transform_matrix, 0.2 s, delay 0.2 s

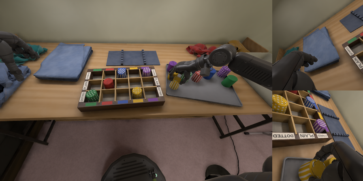R 489 -325 65, 0 0 -100, 77 64 0, 36, tips 15 21 124, 23 71 125, 6 73 125, -10 41 62, -22 40 56. L 497 284 237, 0 0 -100, -100 0 0, 96, tips 15 12 123, 21 -106 124, 4 -106 125, -13 -107 122, -28 -104 102. Base. Head -11 43. Camera 153 -17 469, 60 -14 -79, -19 -98 3
right matrix: -0.639 0.769 0.000 0.489 0.769 0.639 -0.003 -0.325 -0.002 -0.002 -1.000 0.065; gripper: 0.036; thumb: 0.015 0.021 0.124; index: 0.023 0.071 0.125; middle: 0.006 0.073 0.125; ring: -0.010 0.041 0.062; little: -0.022 0.040 0.056
left matrix: 0.001 -1.000 -0.002 0.497 -1.000 -0.001 -0.001 0.284 0.001 0.002 -1.000 0.237; gripper: 0.096; thumb: 0.015 0.012 0.123; index: 0.021 -0.106 0.124; middle: 0.004 -0.106 0.125; ring: -0.013 -0.107 0.122; little: -0.028 -0.104 0.102
base: 0.000 0.000 0.000
head: -0.197 0.753

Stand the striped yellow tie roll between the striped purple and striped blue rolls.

right matrix: -0.639 0.769 0.000 0.502 0.769 0.639 -0.004 -0.300 -0.004 -0.003 -1.000 0.138; gripper: 0.031; thumb: 0.015 0.023 0.124; index: 0.023 0.070 0.125; middle: 0.006 0.072 0.125; little: -0.021 0.040 0.056
left matrix: 0.000 -1.000 -0.002 0.496 -1.000 0.000 -0.001 0.283 0.001 0.002 -1.000 0.237
